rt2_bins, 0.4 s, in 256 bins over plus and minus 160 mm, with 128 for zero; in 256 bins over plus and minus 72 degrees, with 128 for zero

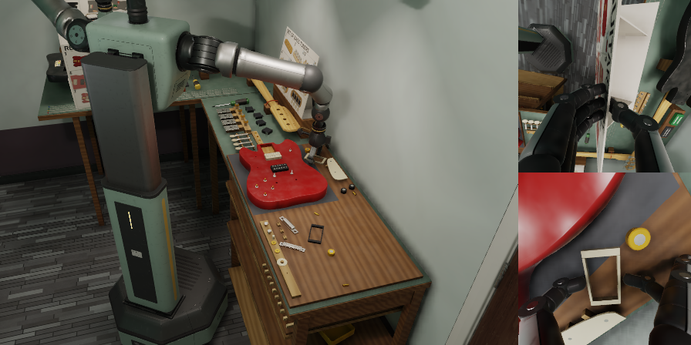R 420 -571 14, 2 0 -100, 99 -13 2, 49, tips 0 -34 129, 23 100 131, 0 33 131, -23 102 129. L 433 413 402, 5 5 -100, 72 69 8, 0, tips 0 9 144, 23 -6 146, 0 -6 146, -23 -6 146. Base. Camera -1223 -852 1122, 77 25 -59, 33 -94 2

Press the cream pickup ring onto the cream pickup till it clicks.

0 128 128 128 128 128 128 198 128 132 127 128 128 128 128 123 127 128 128 128 128 128 128 128 128 128 255 128 128 128 128 128 128 128 128 128 128 128 128 128 128 128
